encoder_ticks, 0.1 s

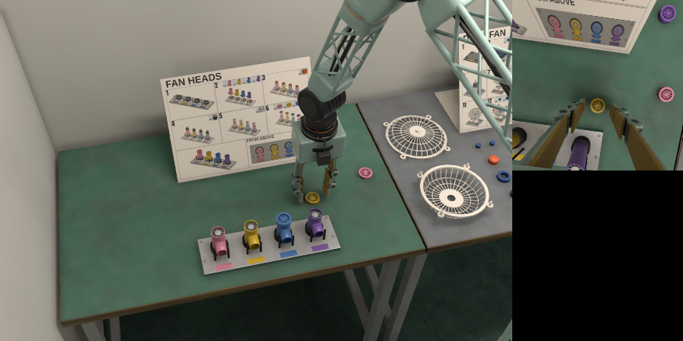R joints 60 51 111 0 17 30, 385 -624 843, 0 0 -100, -100 0 0, 63. Torso joints 215. Base. Camera 758 382 2144, -14 -64 -75, -98 22 -1
2735,2630,3316,2047,2246,2388,63,215,0,0,2048

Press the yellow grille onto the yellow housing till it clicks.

2735,2640,3314,2047,2237,2388,63,215,0,0,2048
